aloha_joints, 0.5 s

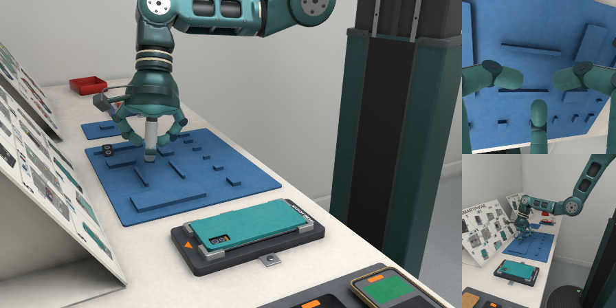R joints 25 12 83 26 -85 94, 447 -158 59, -2 -27 -96, -51 -82 24, 33, tips 0 -26 136, 21 12 136, -21 12 136. Torso joints 826. Base. Camera 807 496 369, -59 -70 -40, -76 65 0
[0.433, 0.206, 1.440, 0.446, -1.487, 1.635, 0.22, 0.000, -0.026, 0.136, 0.021, 0.012, 0.136, -0.021, 0.012, 0.136, 0.826, 0.000, 0.000, 0.000]

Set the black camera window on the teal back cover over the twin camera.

[0.580, 0.304, 1.211, 0.223, -0.960, 2.041, 0.20, 0.000, -0.023, 0.136, 0.020, 0.012, 0.136, -0.020, 0.012, 0.136, 0.826, 0.000, 0.000, 0.000]
